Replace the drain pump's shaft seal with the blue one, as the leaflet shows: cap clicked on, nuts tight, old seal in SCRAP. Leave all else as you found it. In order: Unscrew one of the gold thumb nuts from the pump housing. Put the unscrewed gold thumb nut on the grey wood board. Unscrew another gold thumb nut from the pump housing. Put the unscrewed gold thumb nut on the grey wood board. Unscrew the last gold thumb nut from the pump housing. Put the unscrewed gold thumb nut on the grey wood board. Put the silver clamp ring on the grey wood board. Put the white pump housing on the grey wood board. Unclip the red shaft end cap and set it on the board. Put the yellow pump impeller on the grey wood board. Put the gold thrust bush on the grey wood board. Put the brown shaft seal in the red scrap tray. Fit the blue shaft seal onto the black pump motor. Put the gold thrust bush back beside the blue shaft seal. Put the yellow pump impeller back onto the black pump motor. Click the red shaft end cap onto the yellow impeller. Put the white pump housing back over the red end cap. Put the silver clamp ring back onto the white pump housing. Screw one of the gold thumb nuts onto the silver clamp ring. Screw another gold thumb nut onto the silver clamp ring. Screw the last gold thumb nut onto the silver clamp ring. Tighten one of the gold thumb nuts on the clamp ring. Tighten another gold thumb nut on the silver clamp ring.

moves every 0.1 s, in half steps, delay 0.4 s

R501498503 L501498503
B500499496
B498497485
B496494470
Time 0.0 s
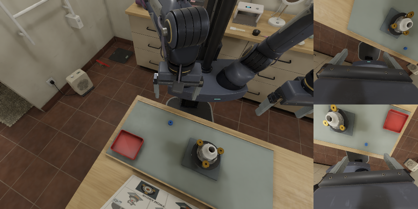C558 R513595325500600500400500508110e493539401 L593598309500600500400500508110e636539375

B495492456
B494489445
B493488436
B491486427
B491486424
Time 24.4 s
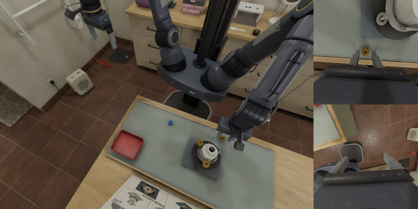C558 R439595400500600500418500557110e487539462 L570645308500600500411500545036e607541359

L432444430500522500500
L428460425500520500500
L426488424500520500500
L432514430500520500500
L452540451500518500500
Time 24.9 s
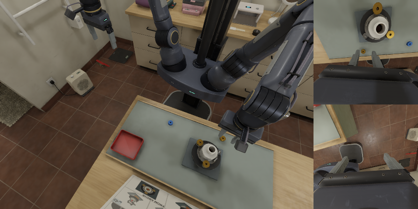C558 R439595400500600500418500557110e487539462 L559625296500600500420500559036e602542355

L472554472497514501500
L491546488497508501500
L499532497499506502500
L502514501
hold
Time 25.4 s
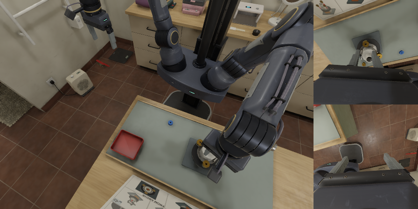C558 R439595400500600500418500557110e487539462 L543627280501600501431500573036e587550341

hold
L502516501
L502530501
L502528501
L502516501
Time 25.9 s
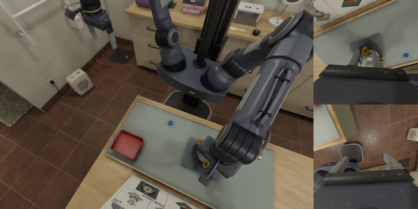C558 R439595400500600500418500557110e487539462 L542632279500600500434500575036e587551339

L502506501
hold
hold
L502498501500500500474
hold
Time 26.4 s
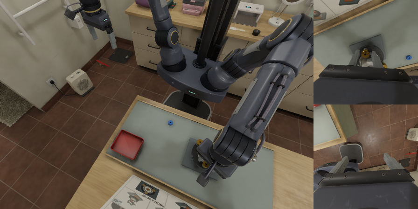C558 R439595400500600500418500557110e487539462 L542638279500600500434500575036e586552338

hold
hold
hold
hold
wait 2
L501500503500466500500
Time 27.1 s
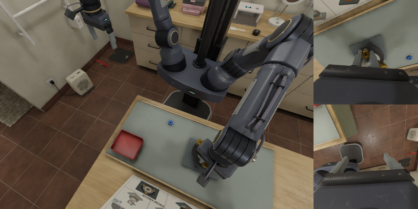C558 R439595400500600500418500557110e487539462 L542638279500600500434500575022e586553338

L501500503500434500500
L501500503500418500500
L501500503500418500500
L501500503500416500500
L501500503500424500500
L501500503500452500500
L501500503500482500500
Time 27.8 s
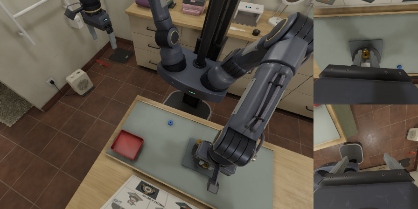C558 R439595400500600500418500557110e487539462 L542638279500600500407500537022e583552340

hold
hold
L502500501500502500510
L502500501500502500507
hold
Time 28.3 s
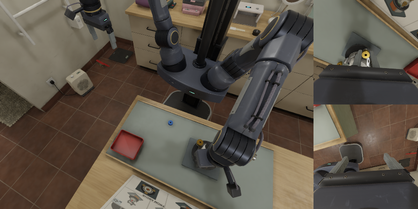C558 R439595400500600500418500557110e487539462 L542638279500600500400500493022e581551341

hold
L502498501500508500500
L502498501500544500500
L498496499500578500500
L489496484500570500500
L481496477500538500500
